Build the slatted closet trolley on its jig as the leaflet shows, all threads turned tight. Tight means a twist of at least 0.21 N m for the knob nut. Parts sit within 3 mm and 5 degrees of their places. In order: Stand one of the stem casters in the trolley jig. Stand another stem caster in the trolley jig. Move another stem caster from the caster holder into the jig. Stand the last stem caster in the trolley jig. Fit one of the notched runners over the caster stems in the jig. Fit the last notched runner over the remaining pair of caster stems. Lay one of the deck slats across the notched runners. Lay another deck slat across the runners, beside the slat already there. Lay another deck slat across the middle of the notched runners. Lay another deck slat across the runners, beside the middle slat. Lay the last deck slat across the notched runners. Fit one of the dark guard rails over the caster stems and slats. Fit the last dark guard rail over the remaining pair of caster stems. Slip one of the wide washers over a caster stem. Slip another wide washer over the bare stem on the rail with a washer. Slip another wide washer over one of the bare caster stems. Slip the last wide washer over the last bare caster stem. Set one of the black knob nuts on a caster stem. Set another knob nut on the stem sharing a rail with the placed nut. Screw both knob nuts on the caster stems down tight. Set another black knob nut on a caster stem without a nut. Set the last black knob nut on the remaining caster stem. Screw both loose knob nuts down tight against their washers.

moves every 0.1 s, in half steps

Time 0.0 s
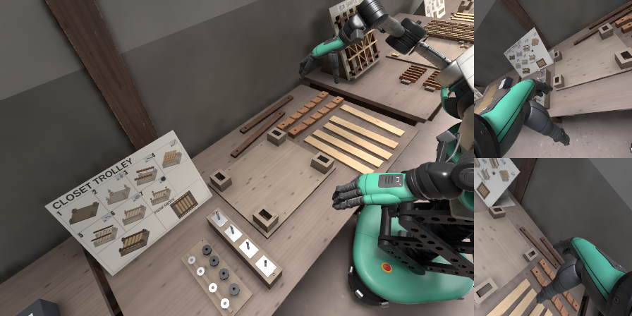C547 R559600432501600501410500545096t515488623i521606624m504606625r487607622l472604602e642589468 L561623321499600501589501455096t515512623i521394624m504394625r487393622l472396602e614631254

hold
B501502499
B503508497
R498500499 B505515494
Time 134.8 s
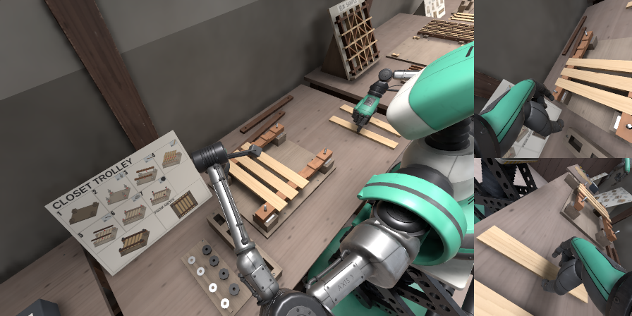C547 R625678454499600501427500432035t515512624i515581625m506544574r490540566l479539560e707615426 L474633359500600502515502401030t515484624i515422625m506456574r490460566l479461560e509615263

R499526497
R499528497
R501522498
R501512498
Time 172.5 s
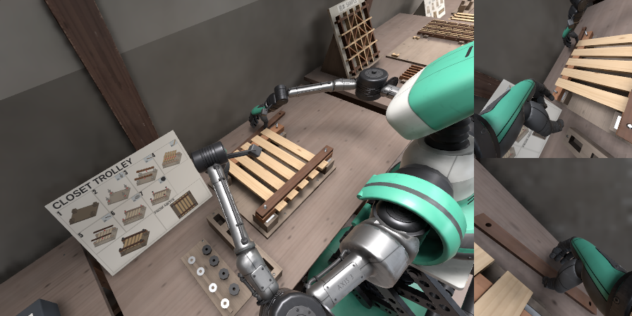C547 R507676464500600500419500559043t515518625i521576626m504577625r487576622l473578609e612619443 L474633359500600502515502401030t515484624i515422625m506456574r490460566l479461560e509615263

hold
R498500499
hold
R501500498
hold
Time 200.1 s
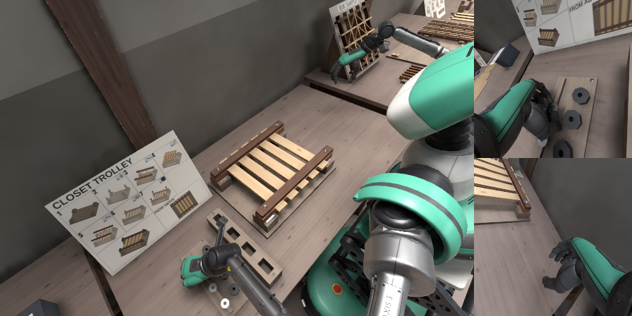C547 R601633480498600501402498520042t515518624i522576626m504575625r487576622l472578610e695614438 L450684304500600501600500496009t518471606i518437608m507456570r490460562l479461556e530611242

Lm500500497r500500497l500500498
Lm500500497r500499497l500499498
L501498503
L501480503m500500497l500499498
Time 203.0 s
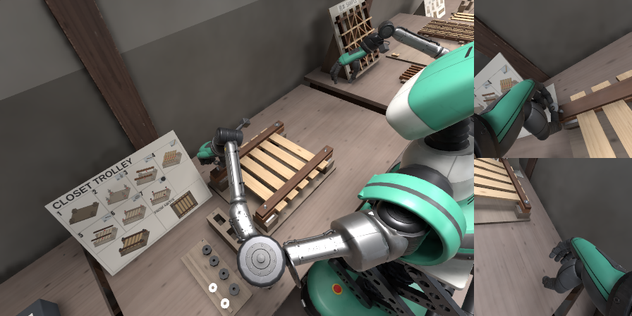C547 R601633480498600501402498520042t515518624i522576626m504575625r487576622l472578610e694614438 L463652388500600501579501439009t517471607i518437608m507456568r490459560l479460554e498620289

L503506499498500499500
L503510499
L503512499
L501510498
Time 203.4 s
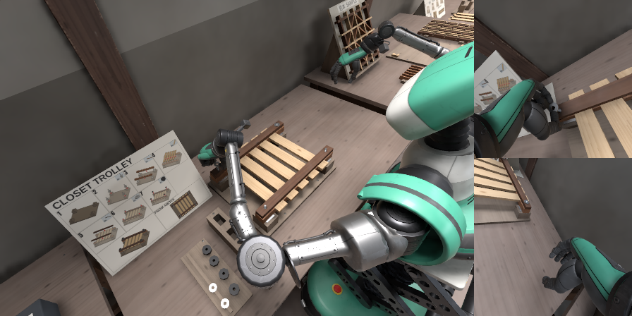C547 R601633480498600501402498520042t515518624i522576626m504575625r487576622l472578610e694614438 L464654388500600500579500439009t517471607i518437608m507456568r490459560l479460554e498621289

L501510498
L500510500
L500510500
L500510500
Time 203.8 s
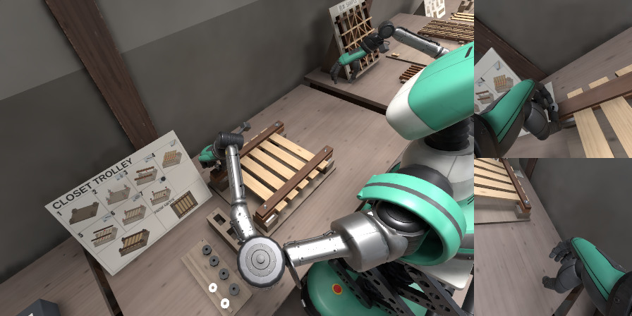C547 R601633480498600501402498520042t515518624i522576626m504575625r487576622l472578610e694614438 L464657388500600500579500439009t517471607i518437608m507456568r490459560l479460554e498621289

L500510500
L500510500
L500510500
L501510498
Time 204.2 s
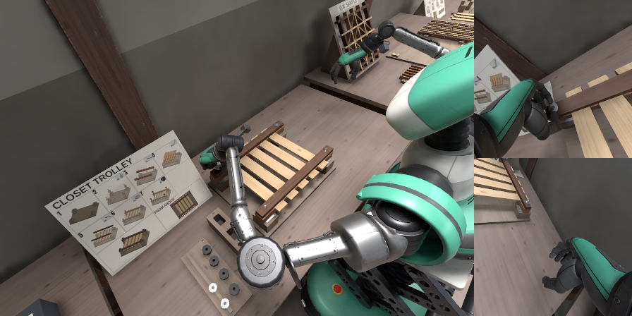C547 R601633480498600501402498520042t515518624i522576626m504575625r487576622l472578610e694614438 L463659388500600500579500439009t517471607i518437608m507456568r490459560l479460554e498622289

L501510498
L501510498
L500508500
L500506500
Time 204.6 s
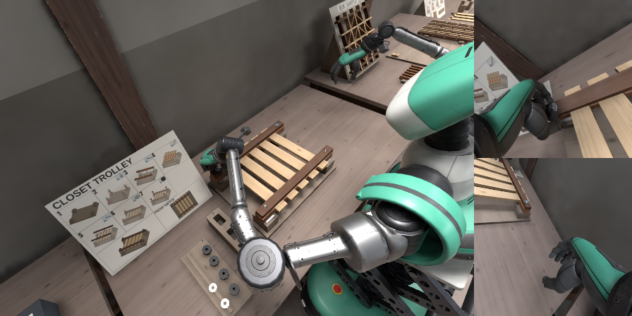C547 R601633480498600501402498520042t515518624i522576626m504575625r487576622l472578610e694614438 L463661388500600501579500439009t517470606i518437608m507456568r490459560l479460554e498622289

hold
L500500500
hold
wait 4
Lt500499499i500502500
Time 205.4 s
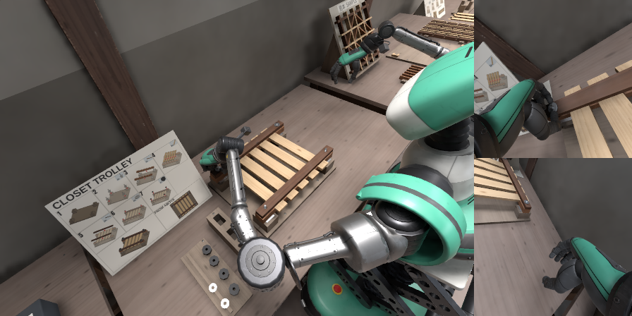C547 R601633480498600501402498520042t515518624i522576626m504575625r487576622l472578610e694614438 L463661388500600500579500439009t517470606i518437608m507456568r490459560l479460554e498623289

Li500501500
Lt500501500i500499500
hold
Lt500503500i500498500
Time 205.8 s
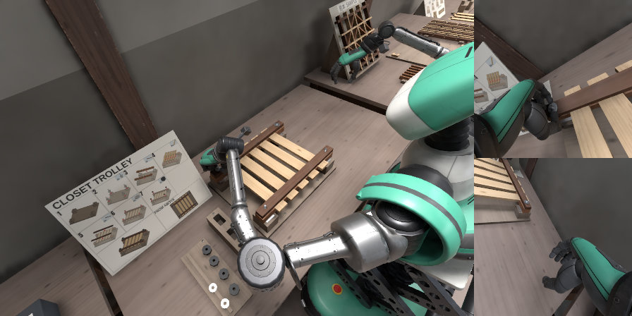C547 R601633480498600501402498520042t515518624i522576626m504575625r487576622l472578610e694614438 L463661388500600501579500439010t517471606i518437608m507456568r490459560l479460554e498623289

Lt500503500i500497500
Lt499505500i499494500
Lt500504500i499492500m500500503r500500502l500500502
Li499495500m500500505r500502503l500502503
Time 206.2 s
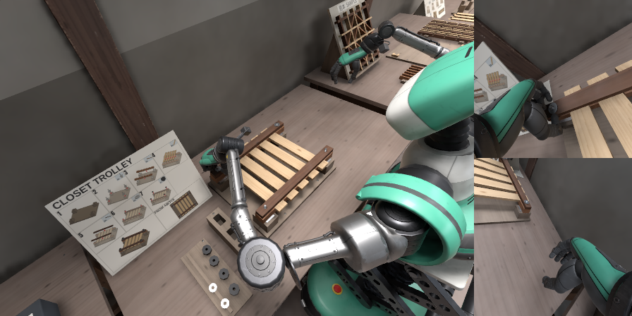C547 R601633480498600501402498520042t515518624i522576626m504575625r487576622l472578610e694614438 L463661388500600500579500439019t517476606i517430608m507456569r490459561l479460555e498623289

Lr500502503
L501498498i500501500m500500503r500501503l500501503
Li500501500m500500502
Lr500500502
Lr500500502
L500496500l501500501
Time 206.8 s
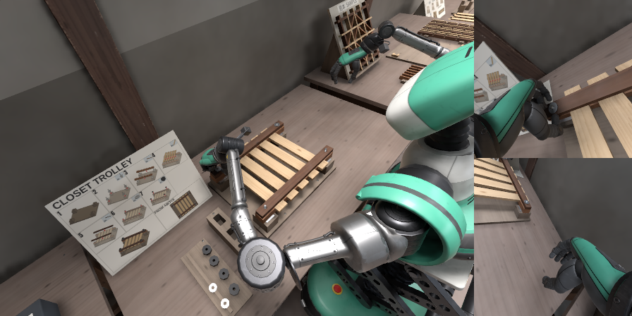C547 R601633480498600501402498520042t515518624i522576626m504575625r487576622l472578610e694614438 L463661388500600500579500439019t517477606i517430608m507456574r490460565l478461559e498623288

L501480498
L500462496500502500500
L499464464500510500500
L496482427500520500500
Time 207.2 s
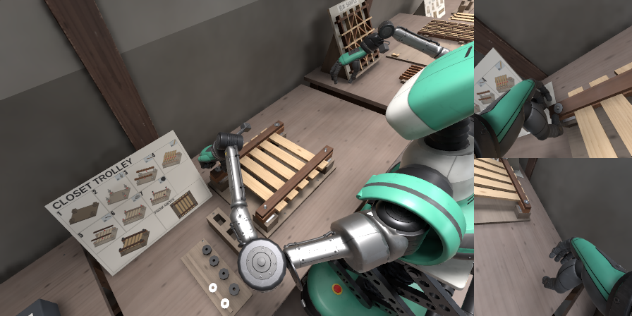C547 R601633480498600501402498520042t515518624i522576626m504575625r487576622l472578610e694614438 L464656387500600501578500438019t517477606i517430608m507456574r490460566l479461560e499621286

L495506394500530500500
L493522378500536500500
L495530372500538500500
L495532372500538500500
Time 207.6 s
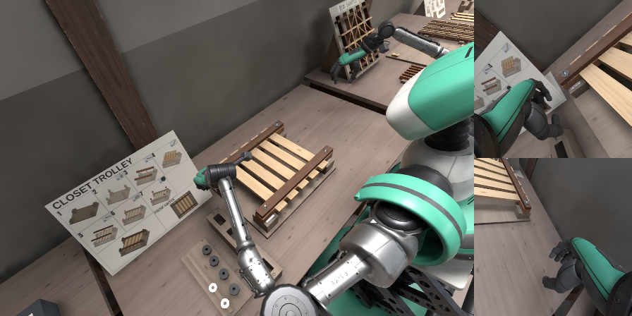C547 R601633480498600501402498520042t515518624i522576626m504575625r487576622l472578610e694614438 L463659361499600500560501420019t517477606i517430608m507456574r490460566l479461560e509618263

L495534372499538497500
L495534372499538497500
L493532371501536498500e560486445
L493532371501536498500
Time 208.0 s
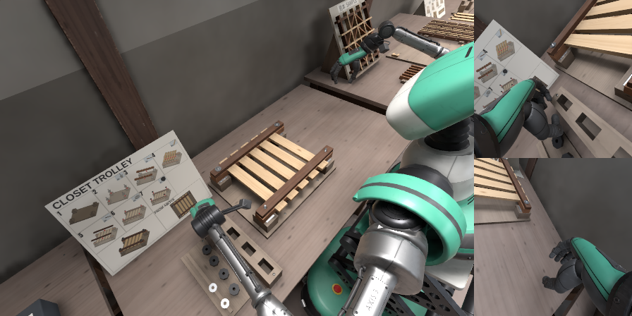C547 R601633480498600501402498520042t515518624i522576626m504575625r487576622l472578610e694614438 L462665337499600500539501408019t517477606i517430608m507456574r490460566l479461560e524612247

L495534372501538498500
L495536372498538499500
L492532380500536500500
L493528390500532500500
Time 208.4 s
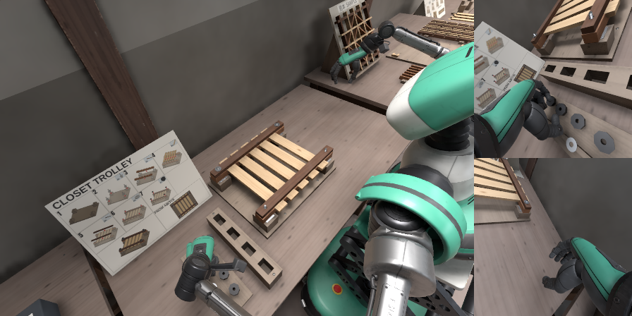C547 R601633480498600501402498520042t515518624i522576626m504575625r487576622l472578610e694614438 L461673307498600501510501401019t517477606i517430608m507456574r490460566l479461560e532612241

L497526414498526499500
L498524442498518499500
L497518470
L500510488
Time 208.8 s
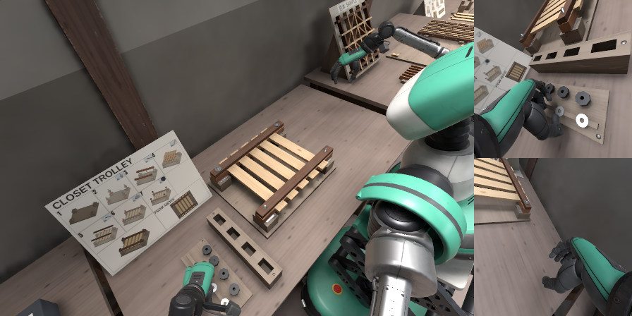C547 R601633480498600501402498520042t515518624i522576626m504575625r487576622l472578610e694614438 L460677294499600501497501400019t517477606i517430608m507456574r490460566l479461560e533613241

hold
L500500500
L500500500500502500500
hold
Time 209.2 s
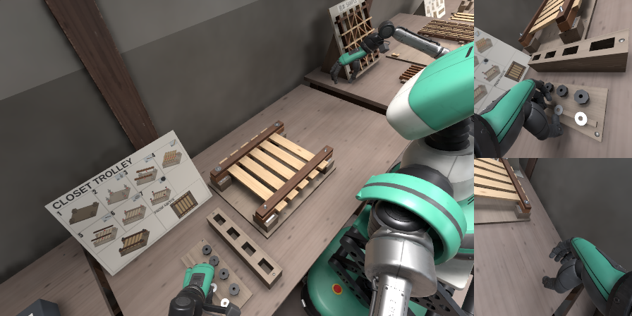C547 R601633480498600501402498520042t515518624i522576626m504575625r487576622l472578610e694614438 L460678293499600501496501400019t517477606i517430608m507456574r490460566l479461560e532613241

L500500500500500500500
hold
L500500500
L499512502
L499524502
L500530500
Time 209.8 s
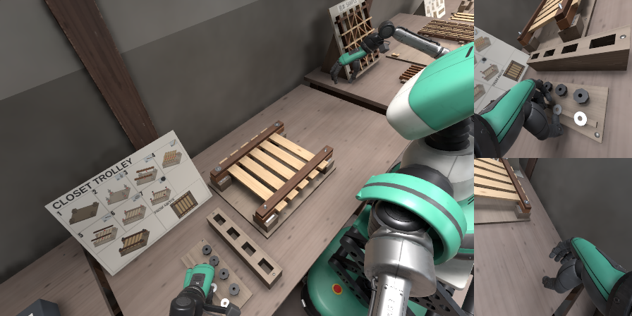C547 R601633480498600501402498520042t515518624i522576626m504575625r487576622l472578610e694614438 L460680294499600501496501400019t517477606i517430608m507456574r490460566l479461560e532613241

L500526500
L500516500
hold
hold
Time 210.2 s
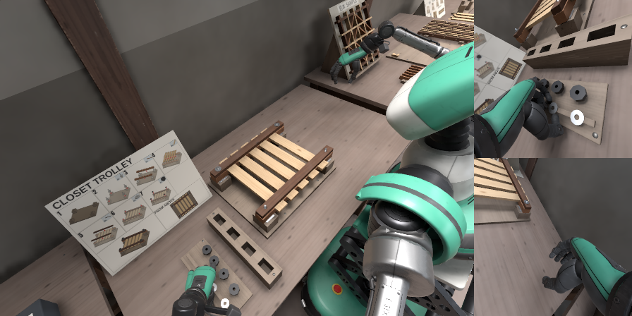C547 R601633480498600501402498520042t515518624i522576626m504575625r487576622l472578610e694614438 L460685294499600501496501400019t517477606i517430608m507456574r490460566l479461560e531614242

Lt500499500i500502500
Lt500495500i500505500
hold
Li500505500
Li501505500
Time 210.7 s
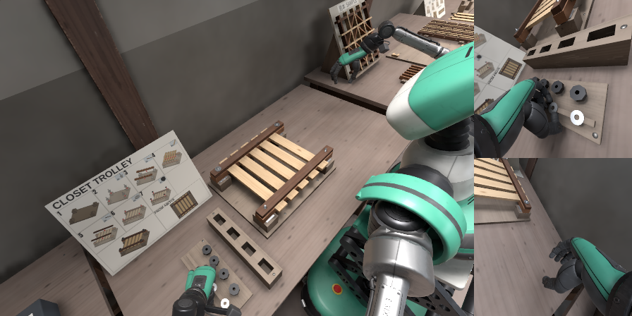C547 R601633480498600501402498520042t515518624i522576626m504575625r487576622l472578610e694614438 L460684294499600501496501400012t517472606i517434608m507456574r490460566l479461560e531614242

Lt501498500i501505500
Lt500499500i500501500
Lt500500499i500501499m500500499r500500499l500500499
Lt500498498i500503498m500500497r500500497l500500497
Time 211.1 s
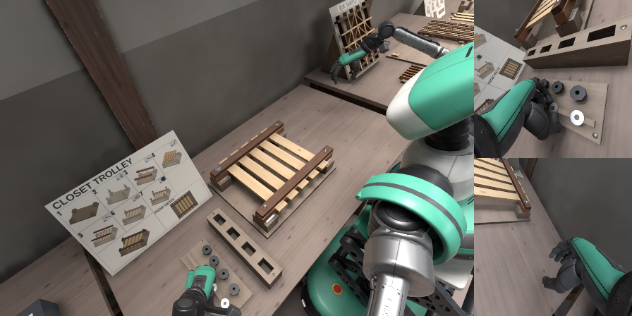C547 R601633480498600501402498520042t515518624i522576626m504575625r487576622l472578610e694614438 L460684294499600501496501400011t517472606i518437608m507456574r490460566l479461559e531614242

Lt500498499l501500497
Lt501497500i501504499m500500497r500500497
Lt500497499m500500497r500500497l501499497
Li501505499m500500497
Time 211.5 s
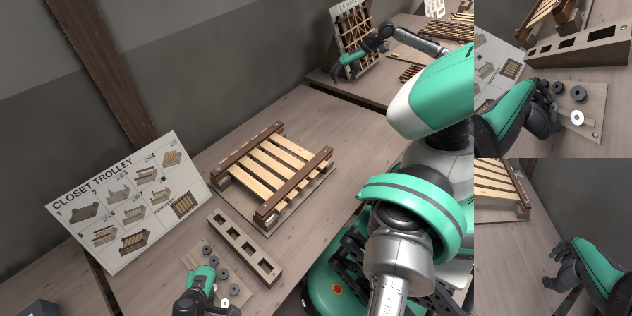C547 R601633480498600501402498520042t515518624i522576626m504575625r487576622l472578610e694614438 L460684294499600501496501400010t518471606i518437608m507456570r490460562l479461556e531614242

Lm500500497r500500497
Lm500500497r500499497l500500498
L500500500
L502484501m500500497l500499498
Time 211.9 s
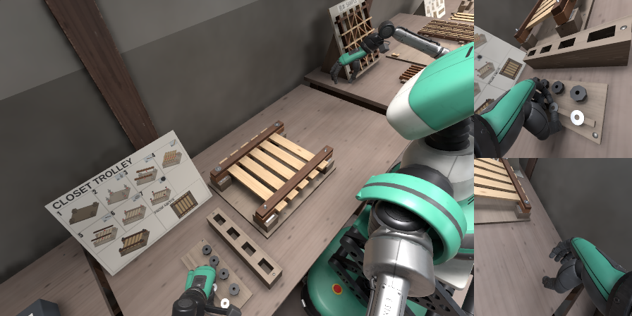C547 R601633480498600501402498520042t515518624i522576626m504575625r487576622l472578610e694614438 L460684294499600501496501400009t518471606i518437608m507456566r490460559l479460553e531614242

L506462506500502500500t500499499r500499499
L525446525500504500500t499500499i500504498m500500499r500498499l500499500
L548440548500508500500m500500502r500499501l500500501e526498485
L570442569500512500500
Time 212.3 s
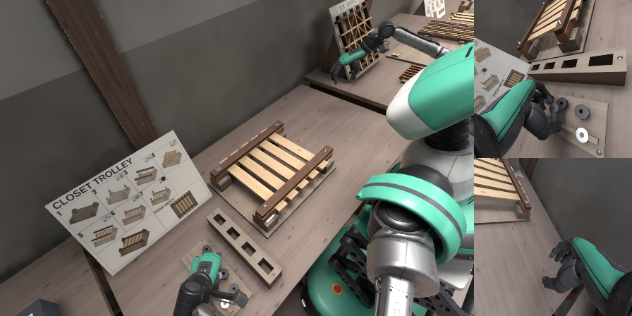C547 R601633480498600501402498520042t515518624i522576626m504575625r487576622l472578610e694614438 L467673301498600501492501400010t517472606i518437608m507456566r490458559l479459553e535612240

L582448581500514500500t500499499l500500502
L587454587501514498500
L587454587501514498500
L588454590501514498500t500498499m500500501r500500501
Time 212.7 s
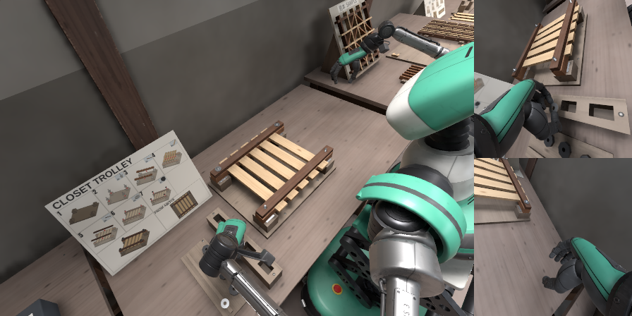C547 R601633480498600501402498520042t515518624i522576626m504575625r487576622l472578610e694614438 L485662320498600501482500402010t518472606i518437608m507456567r490458560l478459555e538611238

L588454590501514498500l501500500
L589458588501514498500i501504498m500500499r500500499l501500499
L591464589501516498500t500497499
L591476592501516498500m500500498r499499498l500500498e448514531
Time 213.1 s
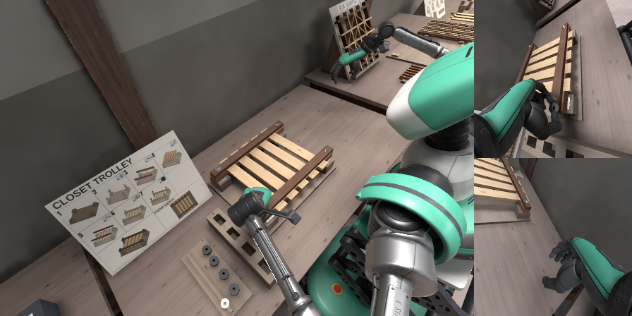C547 R601633480498600501402498520042t515518624i522576626m504575625r487576622l472578610e694614438 L504654339499600500471500404010t518471607i518437608m507456566r490458559l479459554e533610241

L592486595501514498500
L593492593501514498500m500499499r499499499
L593494593501516498500
L595494594503516499500
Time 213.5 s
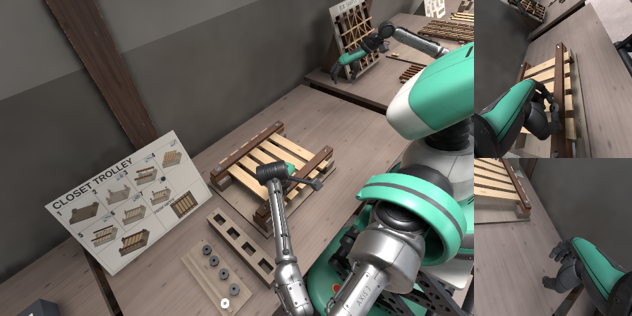C547 R601633480498600501402498520042t515518624i522576626m504575625r487576622l472578610e694614438 L524653359500600500460500408010t518471607i518437608m507455565r490457558l478459553e517614253

L595494594503516499500
L595494594501516498500
L592494595501514498500e436522641
L592494595502514501500e452512649
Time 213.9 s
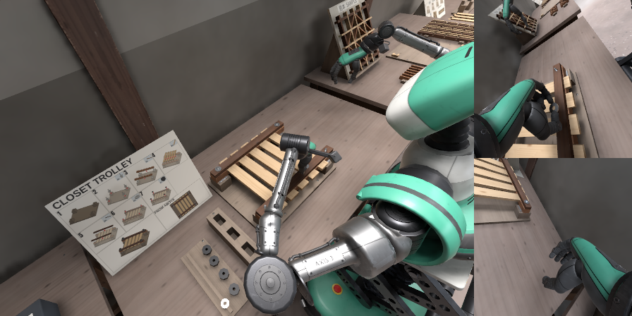C547 R601633480498600501402498520042t515518624i522576626m504575625r487576622l472578610e694614438 L541652377500600500451500413010t518471607i518437608m507455565r490457558l478459553e500620279

L593496593502514501500e471508654
L591496589503514499500e488504648
L583496582503514499500e502502633
L563500565503510499500e511502601
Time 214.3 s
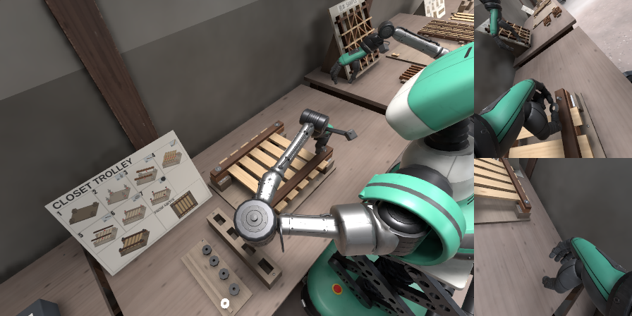C547 R601633480498600501402498520042t515518624i522576626m504575625r487576622l472578610e694614438 L562651398500600500441500419010t518471607i518437608m507455565r490457558l478459553e496621311

L544506546502506501500e512502568
L522510525500504500500e507502535
L506506509t499498498r500500499
L499502502
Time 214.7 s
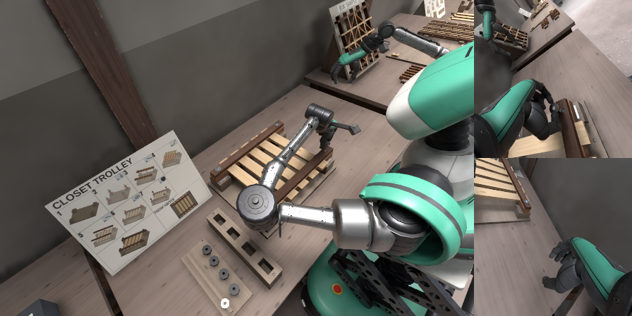C547 R601633480498600501402498520042t515518624i522576626m504575625r487576622l472578610e694614438 L566652403500600500439500421010t518471607i518437608m507455565r490458558l478459553e498621321

L498502499503500499500t499499498i500503498m500501501r500501501l500500501
Lm500501502
Lr500501502
Li501503499m500500502l501500501
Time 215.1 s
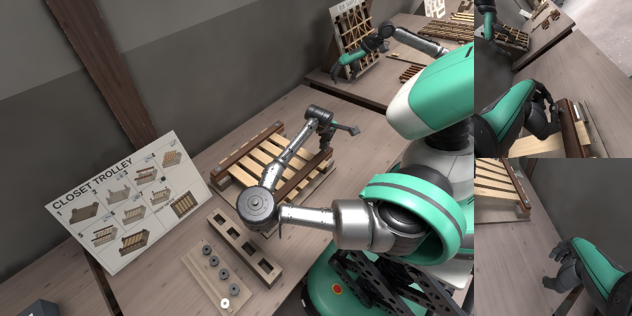C547 R601633480498600501402498520042t515518624i522576626m504575625r487576622l472578610e694614438 L566652403500600501439501421010t517471606i518437608m507456567r490459559l478459554e498621320

hold
hold
L501504498
L502508497
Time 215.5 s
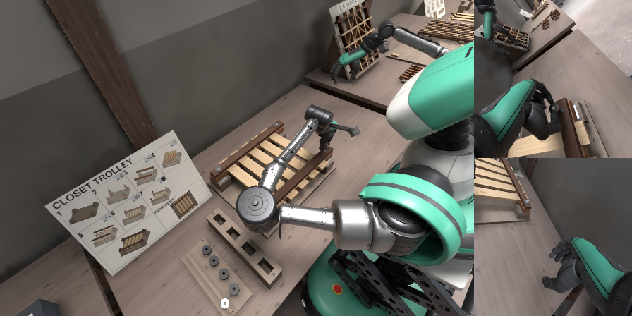C547 R601633480498600501402498520042t515518624i522576626m504575625r487576622l472578610e694614438 L566653403500600501439501421010t517471606i518437608m507456568r490459560l479459554e498621320

L502510497499500502500
L501510498
L503510499
L501510498
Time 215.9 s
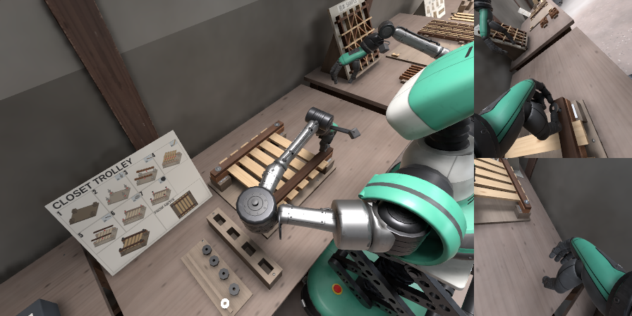C547 R601633480498600501402498520042t515518624i522576626m504575625r487576622l472578610e694614438 L567655402500600500439500421010t517471606i518437608m507456568r490459560l479459554e498622320

L500510500
L500510500
L500510500
L500510500
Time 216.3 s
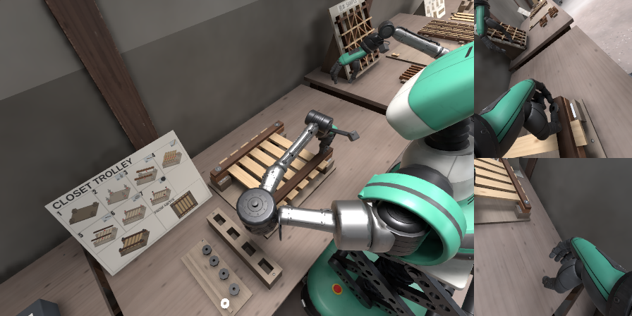C547 R601633480498600501402498520042t515518624i522576626m504575625r487576622l472578610e694614438 L567658402500600500439500421010t517471606i518437608m507456568r490459560l479459554e498623320

L500510500
L501510498
L501510498
L500510500
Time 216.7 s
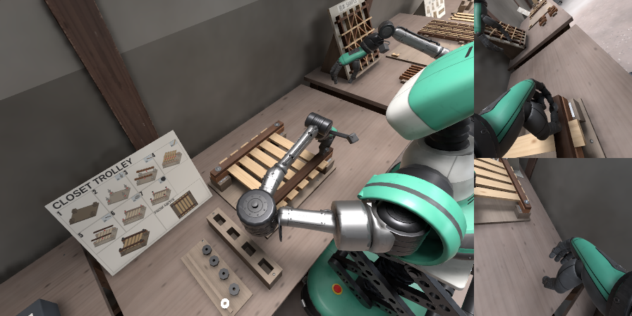C547 R601633480498600501402498520042t515518624i522576626m504575625r487576622l472578610e694614438 L567660402500600501439500421010t517471606i518437608m507456568r490459560l479459554e498624319

L500510500
L500506500
hold
hold
Lt500499500i500502500
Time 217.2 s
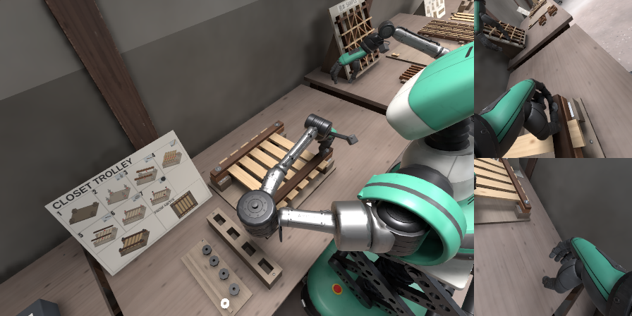C547 R601633480498600501402498520042t515518624i522576626m504575625r487576622l472578610e694614438 L567661402500600501439500421010t517471606i518437608m507456568r490459560l479459554e498625319

Lt500499500i500501500
Lt500501500i500499500
Lt500502500i500498500
Lt500504501i500497500
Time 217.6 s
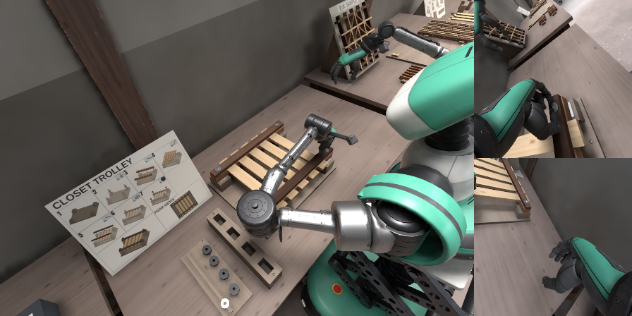C547 R601633480498600501402498520042t515518624i522576626m504575625r487576622l472578610e694614438 L567661402500600501439500421011t517472606i518436608m507456568r490459560l479459554e498625319

Lt500504500i500496500
Lt500504500i499492500m500500502r500500502l500500502
Li499492500m500501504r500500503
Li498493500m500501505r500499503
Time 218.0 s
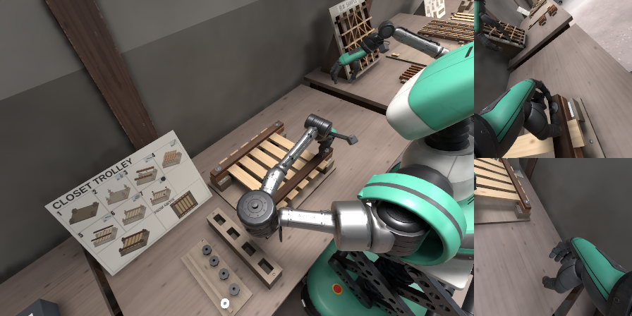C547 R601633480498600501402498520042t515518624i522576626m504575625r487576622l472578610e694614438 L567661402500600501439500421019t517477607i518429607m507457571r490459562l478459556e498625319

Lr500500502l500500502
Lm500500503r500500502
hold
Li499501501r500500502l500500501
hold
L498488499i500502501r500501501l500501501
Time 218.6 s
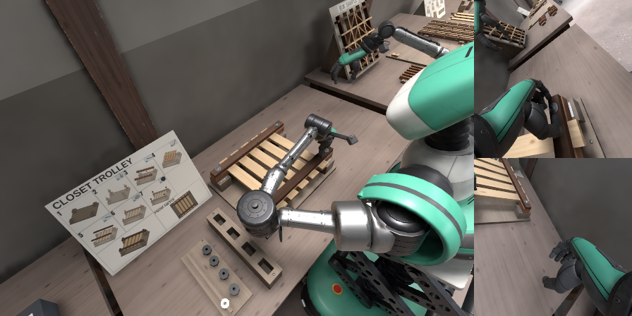C547 R601633480498600501402498520042t515518624i522576626m504575625r487576622l472578610e694614438 L567661402500600501439500421020t517477607i516427608m507457574r490459565l478459558e498625319

L498466496r500501501
L484456481500504500500i500502500l501501501
L461464452500510500500
L437480423500514500500
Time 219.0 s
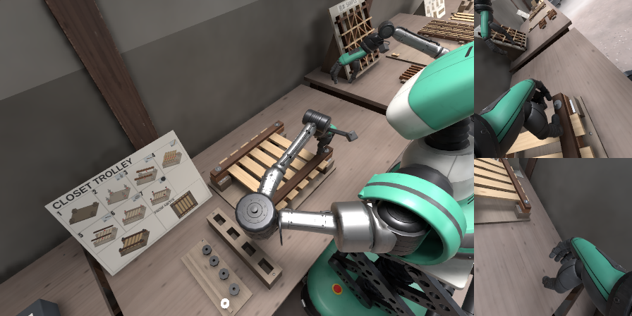C547 R602633480498600501402498520042t515518624i522576626m504575625r487576622l472578610e694614438 L563654398499600501437500423019t517477607i517429608m507457574r490460566l478461559e497623313

L421496407500518500500e496498370
L415508398498520499500e509494357
L415510398498520499500
L416510396497520501500
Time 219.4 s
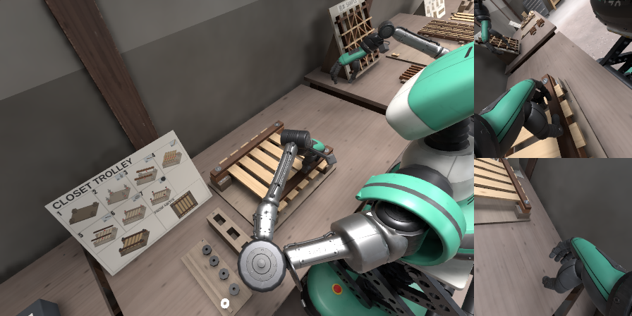C547 R601633480498600501402498520042t515518624i522576626m504575625r487576622l472578610e694614438 L546654377500600502427501432019t517477607i517429608m507457574r490460566l479461559e499622284

L414510395497520501500
L414512395497522501500
L413512397497522501500
L413510397498520499500
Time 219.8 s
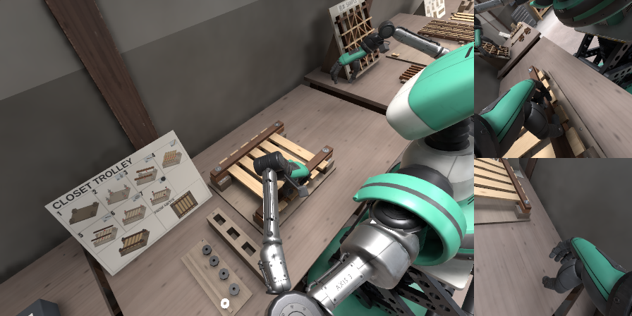C547 R601633480498600501402498520042t515518624i522576626m504575625r487576622l472578610e694614438 L528656355499600502418500443019t517477607i517429608m507457574r490460566l479461559e510617261

L413510397498520499500
L413512397497520501500
L415516398496520500500e534488467
L415520398497520501500e526496476
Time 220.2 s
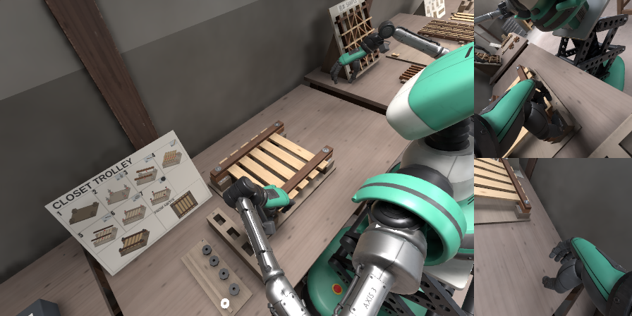C547 R601633480498600501402498520042t515518624i522576626m504575625r487576622l472578610e694614438 L512658336499600502411500454019t517477607i517429608m507457574r490460566l479461559e521612249

L414526400497520501500
L415528398497520501500
L415536398497520501500
L416536401497520501500
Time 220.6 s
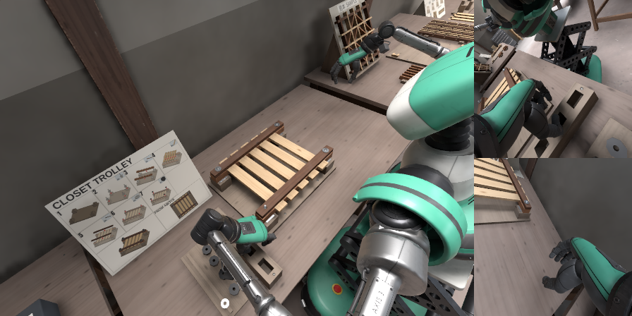C547 R601633480498600501402498520042t515518624i522576626m504575625r487576622l472578610e695614438 L492665311499600502405500469019t517477607i517429608m507457574r490460566l479461559e524611247

L416538401497520501500
L421536404497520501500
L427536410497518501500
L439534427497514501500
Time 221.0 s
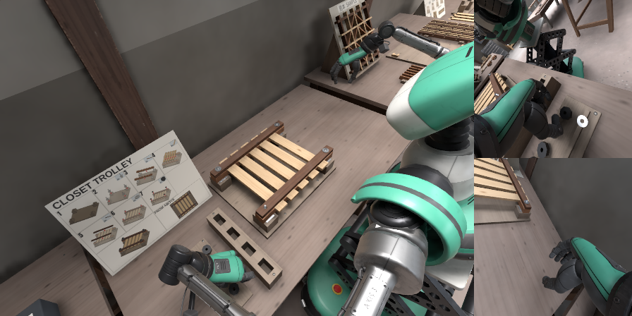C547 R601633480498600501402498520042t515518624i522576626m504575625r487576622l472578610e695614438 L478671293500600502402500480019t517477607i517429608m507457574r490460566l479461559e521612249

L459534449496510502500
L477528472
L491518488
L498508499499502502500
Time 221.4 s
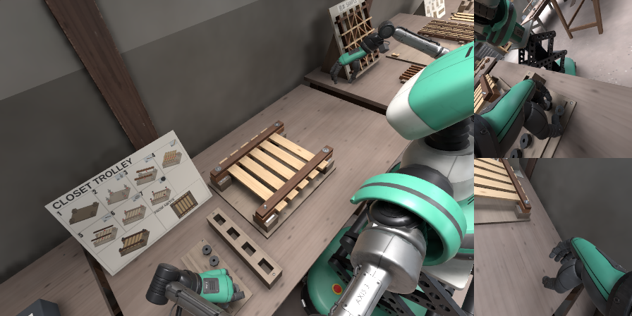C547 R601633480498600501402498520042t515518624i522576626m504575625r487576622l472578610e695614438 L470678284499600501401499486019t517477607i517429608m507457574r490460566l479461559e518613252

hold
L500500500
hold
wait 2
L500514500
